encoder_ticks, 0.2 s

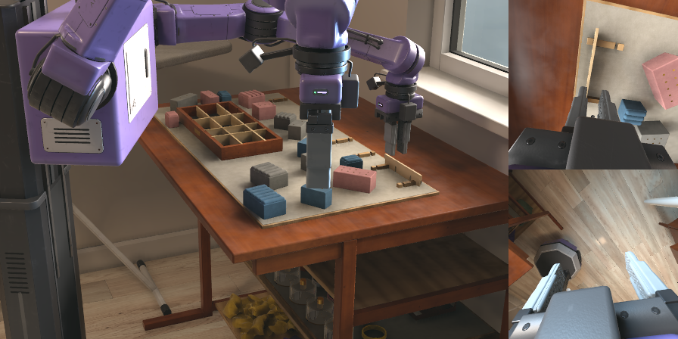R joints 151 0 -42 83 46 -90 -17, 477 -490 317, 0 0 -100, 0 -100 0, 94. L joints 91 28 77 53 -52 -96 -9, 652 243 71, -1 0 -100, -89 -46 1, 20. Torso joints 683. Base. Camera 476 -1411 679, -8 92 -37, 100 9 -1
3766,2050,1567,2988,2571,1020,1857,94,3078,2361,2919,2649,1456,956,1941,20,683,0,0,2048

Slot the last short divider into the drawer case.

3766,2051,1567,2986,2572,1019,1857,94,3073,2351,2918,2632,1450,968,1935,20,683,0,0,2048
